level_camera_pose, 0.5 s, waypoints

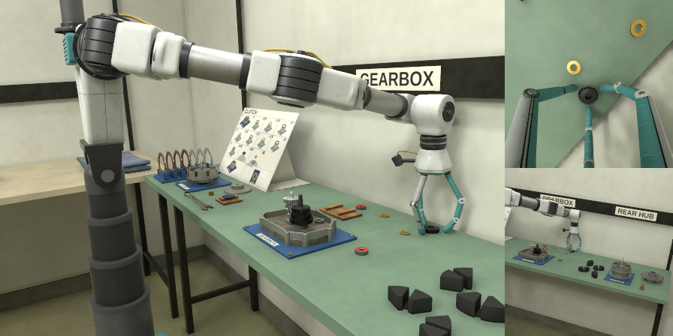R 424 404 995, 1 100 1, 82 -2 57, 53, tips 0 -34 199, 28 16 199, -29 17 199. Base. Camera 416, -1 22 97, 100 6 0
R606601499501600501582498557053t500500500i500500500m500500500 B500500500

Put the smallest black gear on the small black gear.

R606601499503600501582498557038t500510500i493496500m506497500
